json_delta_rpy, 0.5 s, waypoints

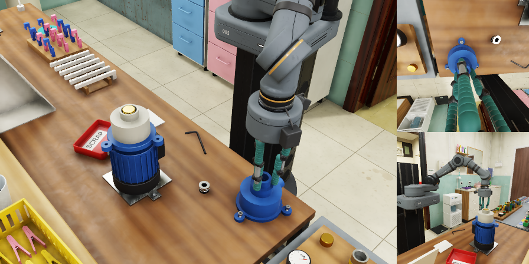R 484 340 87, 0 0 -100, 56 -83 0, 33. Base. Camera 1048 639 732, -58 -50 -64, -66 75 1

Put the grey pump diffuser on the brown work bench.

{"arm": {"position": {"x": -1.0, "y": -0.1, "z": 0.0}, "grip": 0.42}, "base": {"forward": 0.0, "left": -0.1, "turn_left": 0.0}}
